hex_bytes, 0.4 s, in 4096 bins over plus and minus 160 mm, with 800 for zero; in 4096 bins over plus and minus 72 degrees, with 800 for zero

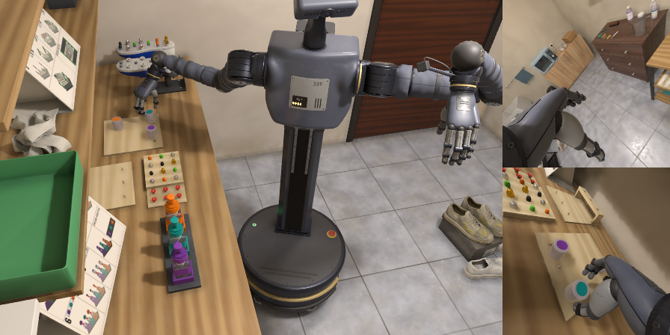R -438 1117 1585, -2 100 -2, -64 -3 -77, 56, tips 15 11 124, 24 82 125, 6 82 125, -10 41 66, -22 38 59. L 499 713 866, 0 100 0, 15 0 99, 96, tips 15 12 123, 21 -106 124, 4 -106 125, -13 -107 122, -28 -104 102. Base. Camera 1184, 1 68 74, 100 -1 0

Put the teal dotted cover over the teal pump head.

8017FD8AD8008008006A5800800800800800800800800800800800800800800800800800800800800800000800800800800800800800800800800800800800800800800800800
